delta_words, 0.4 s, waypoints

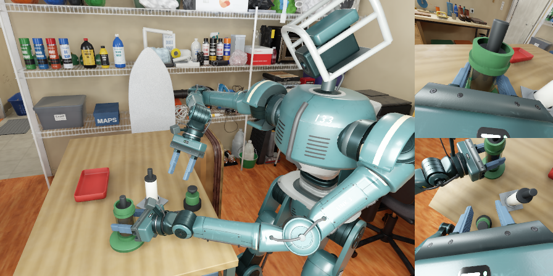R -83 464 717, -31 85 -43, -86 -6 51, 50. L -245 556 596, -94 20 27, 28 0 96, 55. Base. Camera 628, 1 42 91, 100 -2 0

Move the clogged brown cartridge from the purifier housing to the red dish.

R left 110 up 23 near 91 tipnear 20 cw 12 tipleft 11 L down 4 near 2 tipright 1 close 10 B500500500
